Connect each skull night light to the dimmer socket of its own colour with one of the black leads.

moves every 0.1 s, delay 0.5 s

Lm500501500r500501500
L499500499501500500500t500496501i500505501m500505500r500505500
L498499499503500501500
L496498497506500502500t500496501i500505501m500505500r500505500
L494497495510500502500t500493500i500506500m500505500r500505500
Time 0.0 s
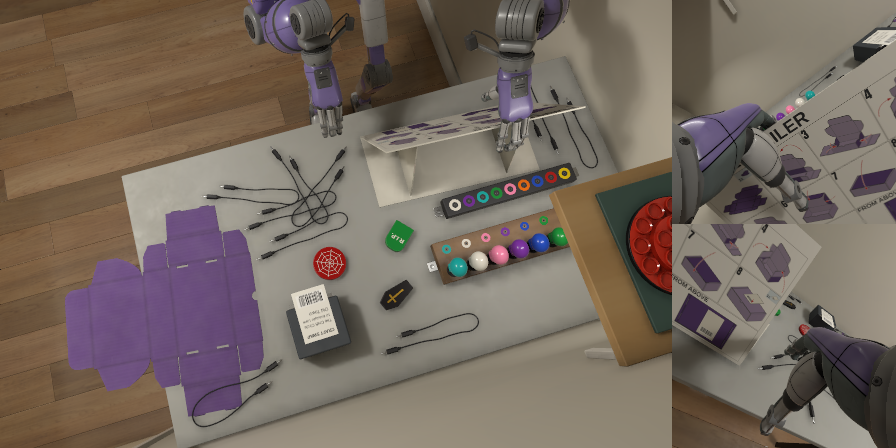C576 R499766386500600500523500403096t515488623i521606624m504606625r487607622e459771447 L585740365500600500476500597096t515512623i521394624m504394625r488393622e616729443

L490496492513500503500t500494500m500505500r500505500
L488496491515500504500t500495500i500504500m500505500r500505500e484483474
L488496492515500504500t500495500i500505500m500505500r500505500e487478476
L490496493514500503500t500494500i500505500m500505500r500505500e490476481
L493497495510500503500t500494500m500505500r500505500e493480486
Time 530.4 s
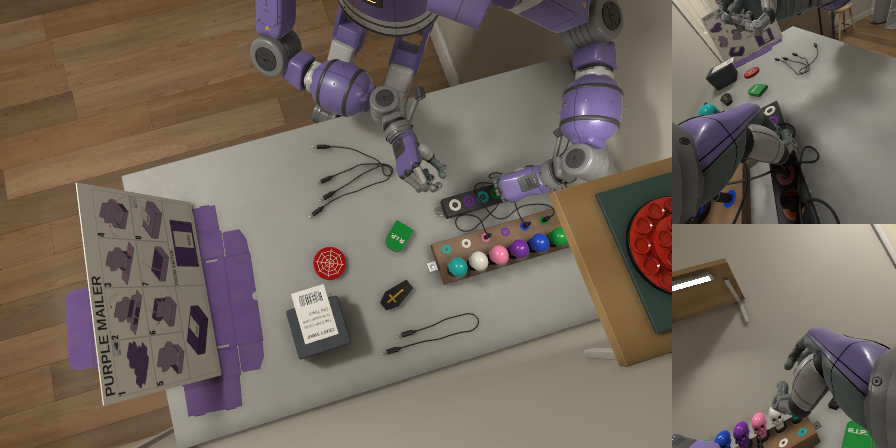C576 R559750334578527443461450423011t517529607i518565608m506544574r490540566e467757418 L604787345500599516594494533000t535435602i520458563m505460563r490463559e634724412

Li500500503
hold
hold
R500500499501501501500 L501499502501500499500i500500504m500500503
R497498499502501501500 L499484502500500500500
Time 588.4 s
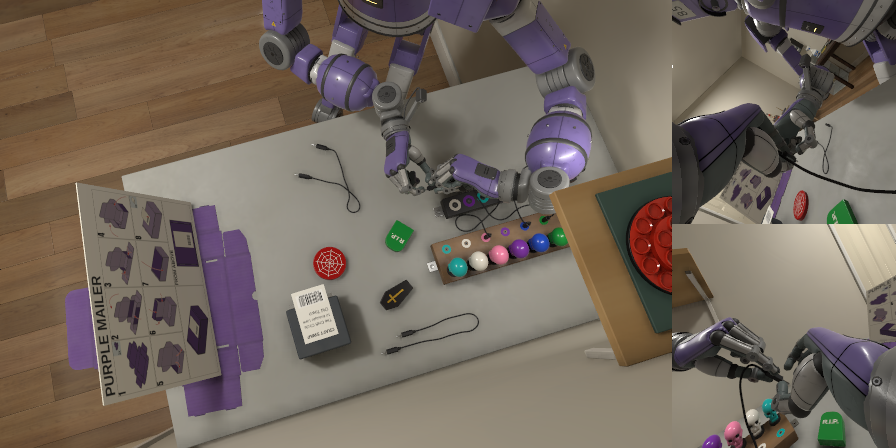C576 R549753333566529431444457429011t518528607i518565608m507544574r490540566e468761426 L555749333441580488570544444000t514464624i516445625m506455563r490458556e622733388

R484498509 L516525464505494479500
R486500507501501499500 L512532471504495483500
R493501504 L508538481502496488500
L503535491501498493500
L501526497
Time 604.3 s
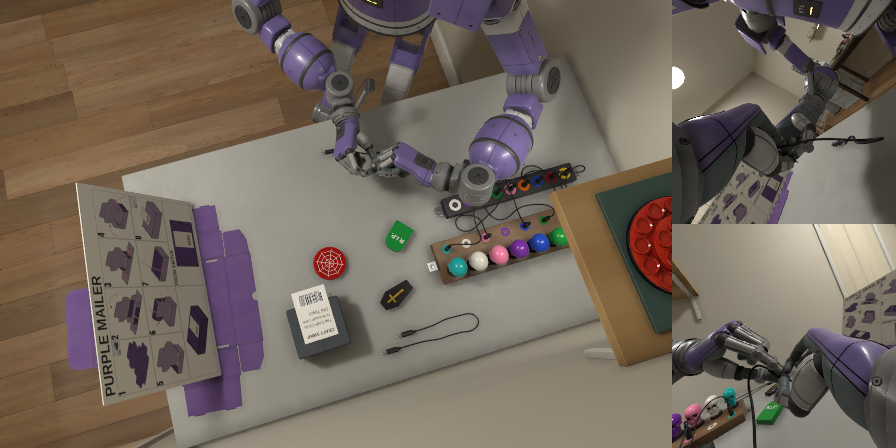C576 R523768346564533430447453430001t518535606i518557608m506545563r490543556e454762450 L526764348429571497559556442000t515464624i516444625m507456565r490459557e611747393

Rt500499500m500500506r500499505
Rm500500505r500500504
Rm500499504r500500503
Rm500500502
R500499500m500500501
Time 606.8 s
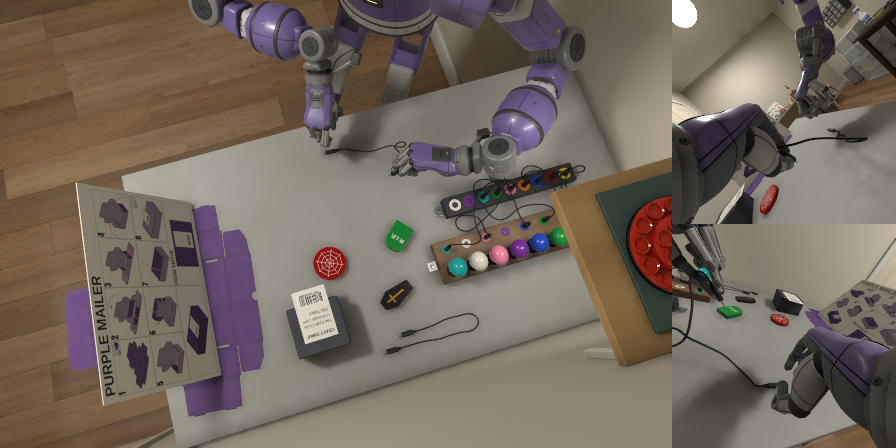C576 R496782376512599488478491403010t518529606i517565608m506543574r490540566e431750443 L540767348447584485585550484000t515464624i516444625m507455563r489457556e625737410

hold
hold
hold
hold
hold
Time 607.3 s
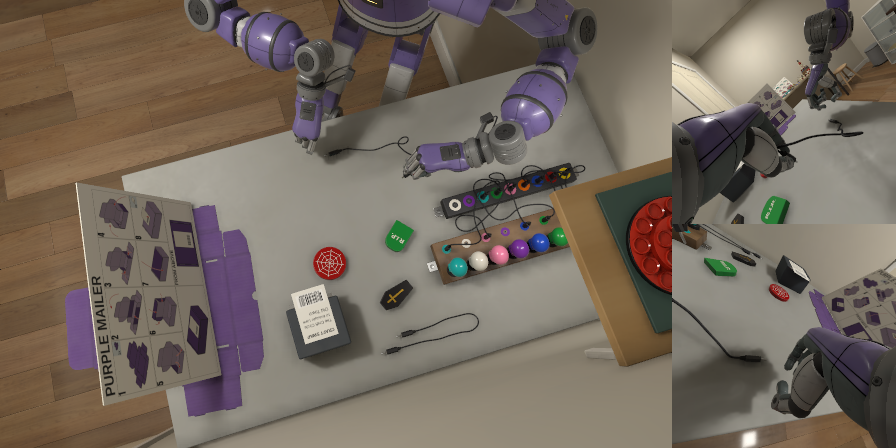C576 R488789376500600500479500402010t518529606i517565608m506543574r490540566e430749442 L546769348456588484589545503000t515464624i516444625m507455563r489457556e627734415

hold
hold
R501500498500497500500 L501501501
R504498496500492500500 L502501502
R508494492500486500500 L504502503499499500500
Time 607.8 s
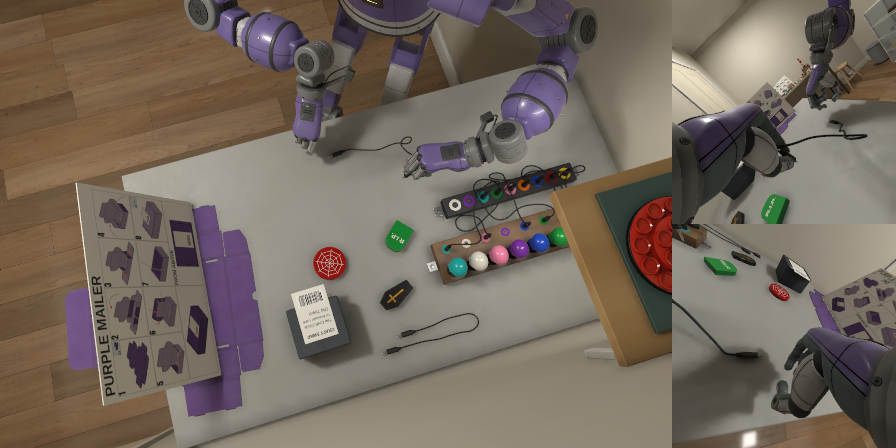C576 R488789376500600500479500402010t518529606i517565608m506543574r490540566e430749442 L546769348456588484589545503000t515464624i516444625m507455563r489457556e627734415

R512490489500481500500e491489483 L506502504498499499500
R515487485500476499500 L509503506498499499500
R517486483500473499500 L510504506497499500500
R515496485500475500500 L510505507498499500500
R511508490500480500500 L509503506498499499500
R506514495500488499500 L505502504
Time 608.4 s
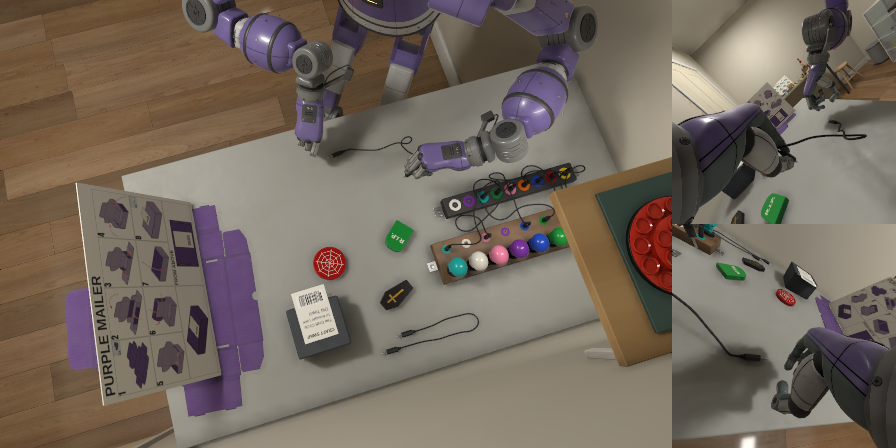C576 R491787373500600500493500400010t518529606i517565608m506543574r490540566e428747437 L547769348456588482589545503000t515464624i516444625m507455563r489457556e627734418

R502514498 L502501502
R500510500 L501501501
hold
hold
hold
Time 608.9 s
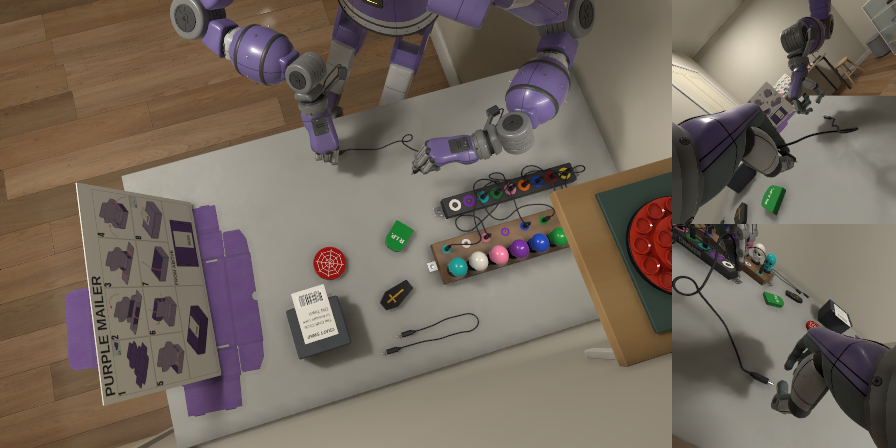C576 R498786367500600500535500406010t518529606i517565608m506543574r490540566e425742429 L552771351458588478590544503000t515464624i516444625m507455563r489457556e626734425

hold
hold
hold
hold
Lt504483494m500500499
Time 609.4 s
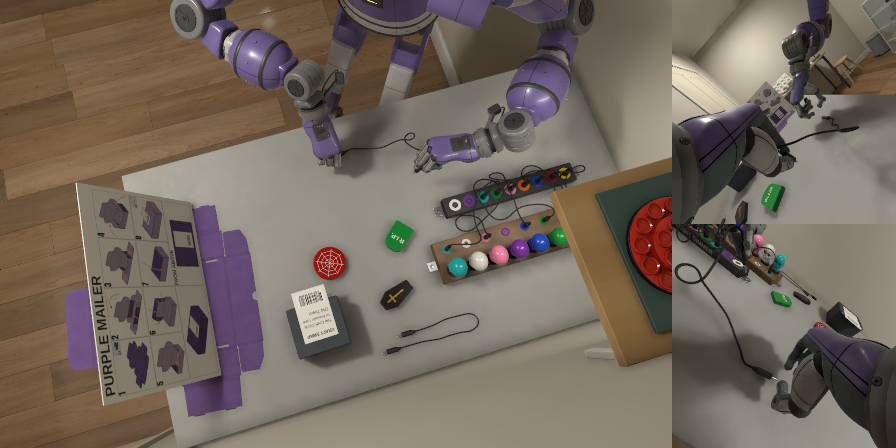C576 R498789366501600500536500407010t518529606i517565608m506543574r490540566e425742430 L552771352458588478590544503000t515464624i516444625m507455563r489457556e626734425

hold
hold
R502502500500499500500
R505504500500498500500
R510506501500496501500
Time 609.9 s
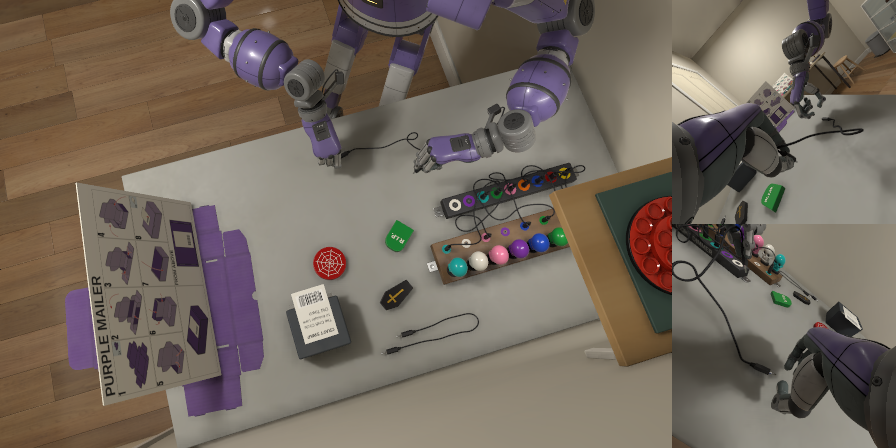C576 R498789366501600500536500407010t518529606i517565608m506543574r490540566e425742430 L552771352458588478590544503000t515464624i516444625m507455563r489457556e626734425

R513508501500494501500
R513512500500494500500
R510514500500495500500e505502494
R506513501
R502508500500499500500
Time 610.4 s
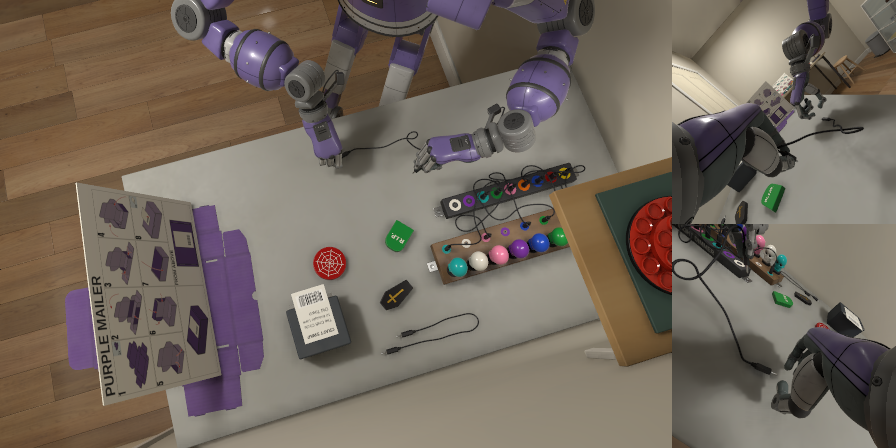C576 R499790366501600500538500407010t518529606i517565608m506543574r490540566e426743429 L552771352458588478590544503000t516464624i516444625m507455563r489457556e626734425

R501504500 Lt501483494
hold
hold
Rt499503500i500498500
Rt500505500i501496500
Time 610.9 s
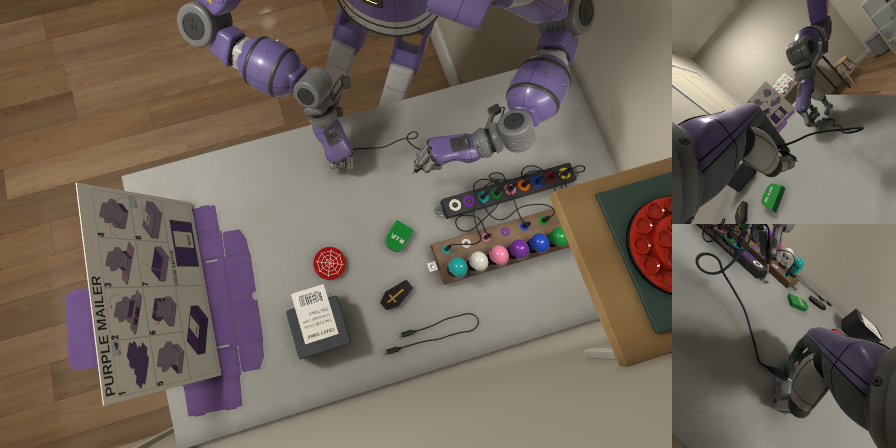C576 R504797367500600500545500411010t518529606i517565608m506543574r490540566e429745427 L552771352458588478590544503000t516464624i516444625m507455563r489457556e626734425

hold
Ri500496501
Rt500502500i500496501
Ri500496500
Rt500502500i501495500
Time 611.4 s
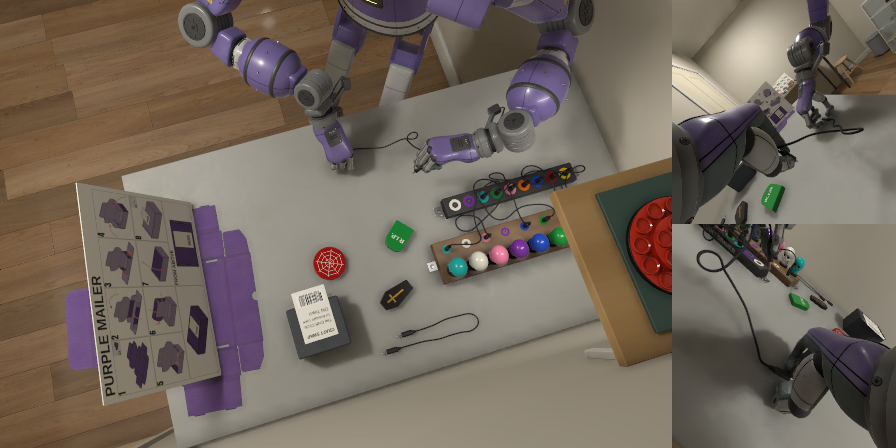C576 R505797366500600500545500411008t517530606i518564607m506543574r490540566e429745427 L552771352458588478590544503000t516464624i516444625m507455563r489457556e626734425

Rt500499499i500499499
Rt501503498i501496498m500500498r500500498
Rt501507496i501494496m500500497r500500497
Rt501508496i501493496m500500497
Rt500506498i501494498m500500497r500500497
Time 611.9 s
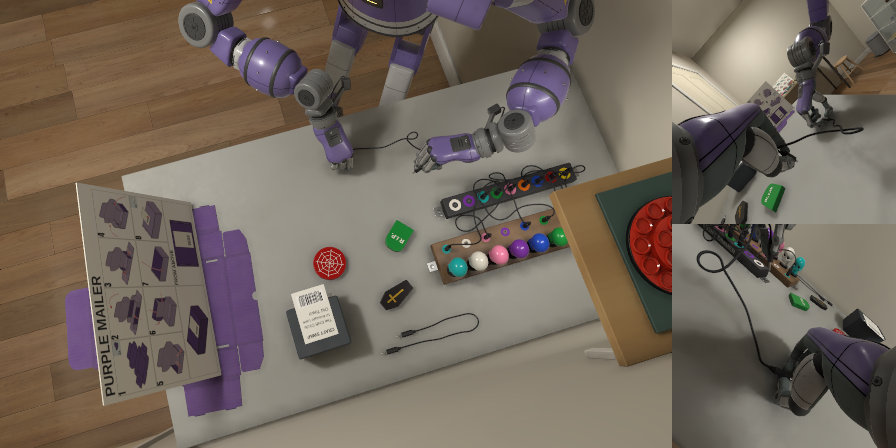C576 R505797366500600500545500411002t518534606i518558608m506543574r490540566e429745427 L552771352458588478590544503000t516464624i516444625m507455563r489457556e626734425

Rt500502500i500497500m500500497r500500497
Rm500500497
Rr500501499
R499500500
R499494500 L502500499500499500500
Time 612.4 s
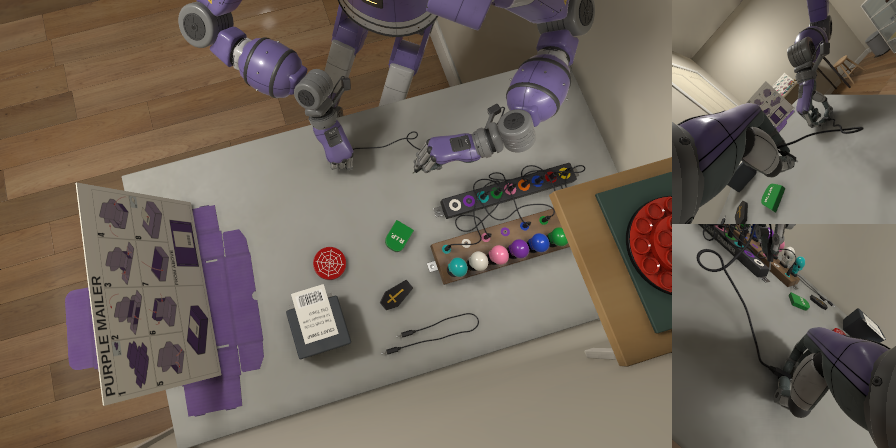C576 R505797367500600500545500411000t518535605i519557607m507544571r490540563e429745427 L552771352458588478590544503000t516464624i516444625m507455563r489457556e626734425

R500486500500501500500 L505500497501496498500
R503475497499504498500t500504498i501496498m500500501 L513498493504491495500
R507467493498508495500t500505498i501495498 L522495489506486493500
R512468488497513491500t500506498m500500499r500500499 L530491485507482491500
R517474485496518488500t500506497i501494497r500501499 L535488482508479490500
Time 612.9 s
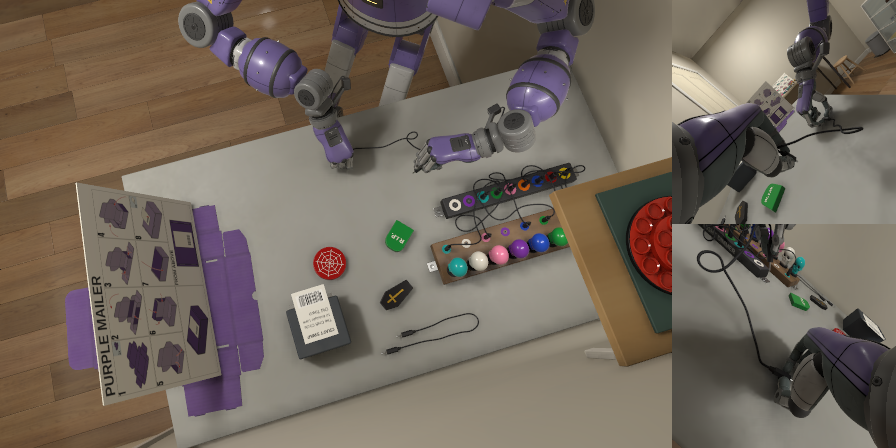C576 R504797367500600500545500411000t518535606i518557608m507544568r490541561e429744427 L552771352458588478590544503000t516464624i516444625m507455563r489457556e626734425

R520480481496521486500t500507497i501493496m500501498r500501498e525516498 L536488481508479490500
R523484479495523486500m500501498e531518498 L535490481508480490500t500483494i503516493
R524486478495524485500t501508496i502492495m500501498r500500498 L532496483508481490500
R525486479495524485500 L527504485507482491500
R521486482495522487500t501509495i502490494m500500498r499501498 L519518490505487493500
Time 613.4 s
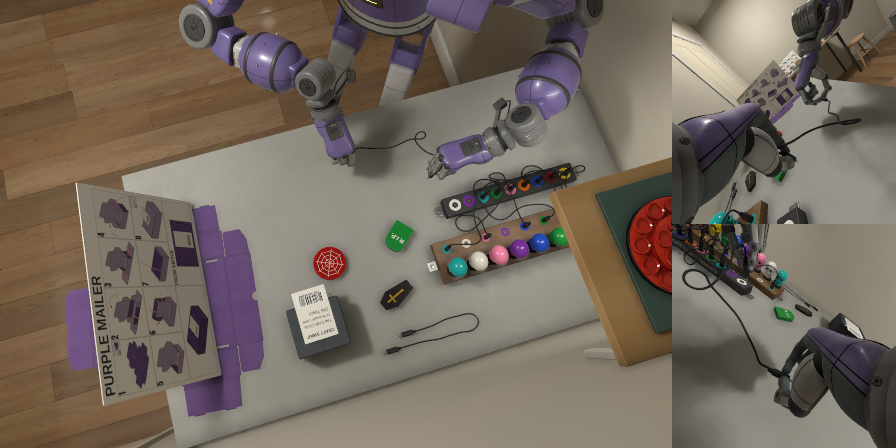C576 R509782363509599496531493405000t518536606i519556608m507543568r490541560e433747426 L564769346474594478591532528000t516464624i516444625m507455563r489457556e631726426

R517487486496518489500 L512527494503491496500
R510492491497512492500 L505526497
R505495496498506496500 L501518499500499499500
R502498499 L500510500500500499500t503484494
hold
